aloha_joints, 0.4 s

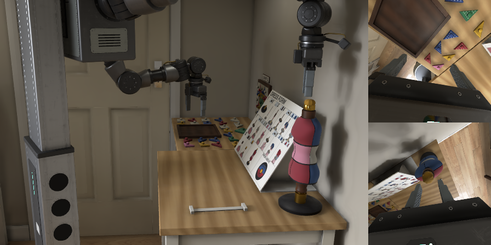R joints 117 66 -124 87 -81 11 152, 474 -570 357, 0 0 -100, -69 -73 0, 41. L joints 28 -7 -12 78 -1 -107 15, 571 134 141, 0 0 -100, 0 -100 0, 110. Torso joints 881. Base. Camera -397 -1294 556, 52 81 -26, 85 -53 1
[0.493, -0.122, -0.204, 1.358, -0.024, -1.864, 0.260, 1.00, 2.036, 1.147, -2.162, 1.516, -1.415, 0.192, 2.658, 0.37, 0.881, 0.000, 0.000, 0.000]

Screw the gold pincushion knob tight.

[0.495, -0.122, -0.202, 1.352, -0.024, -1.861, 0.258, 1.00, 2.317, 1.280, -2.342, 1.867, -1.469, 0.174, 2.847, 0.37, 0.881, 0.000, 0.000, 0.000]
